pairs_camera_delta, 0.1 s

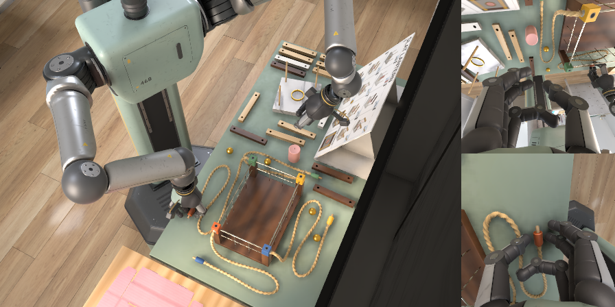R -126 184 1571, 4 56 83, -89 -35 28, 23, tips 0 -21 145, 23 25 147, 0 19 147, -23 -21 97. L 210 -98 1475, -38 36 85, -56 64 -52, 15, tips 0 16 145, 23 -19 146, 0 -16 147, -23 22 98. Base. Camera 1442, -6 -52 -85

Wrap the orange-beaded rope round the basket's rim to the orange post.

R: position x=+1 y=+1 z=+2 rotation rx=+0.0 ry=+0.1 rz=+0.0 grip=-17 thumb thumb_x=+0 thumb_y=+11 thumb_z=-1 index index_x=+0 index_y=+0 index_z=+0 middle middle_x=+0 middle_y=-8 middle_z=-1 ring ring_x=+0 ring_y=+0 ring_z=+0 | L: position x=+0 y=+0 z=+0 rotation rx=+0.0 ry=-0.1 rz=+0.0 grip=+1 thumb thumb_x=+0 thumb_y=+0 thumb_z=+0 index index_x=+0 index_y=+0 index_z=+0 middle middle_x=+0 middle_y=+0 middle_z=+0 ring ring_x=+0 ring_y=+0 ring_z=+1 | base forward=+0 left=+0 turn_left=+0.0
